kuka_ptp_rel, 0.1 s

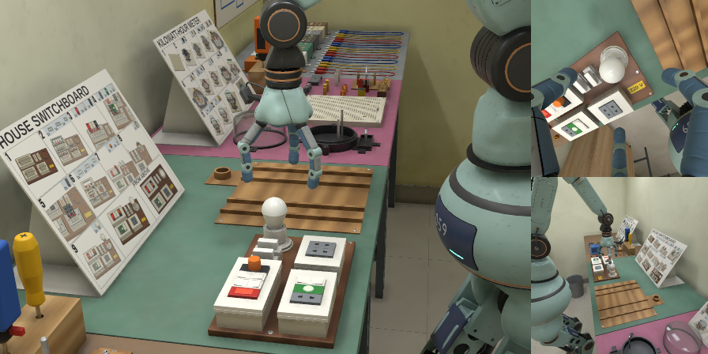R joints 9 11 128 3 33 167, 354 -57 152, 1 0 -100, -100 -3 -1, 110, tips 0 -63 147, 54 32 147, -54 32 147. Torso joints 285. Base. Camera 613 1020 611, -19 -90 -39, -98 22 -3

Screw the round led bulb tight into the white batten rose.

PTP_REL {A1 0.04, A2 -3.05, A3 2.05, A4 -0.06, A5 1.01, A6 0.04}
GRIP(110.6)
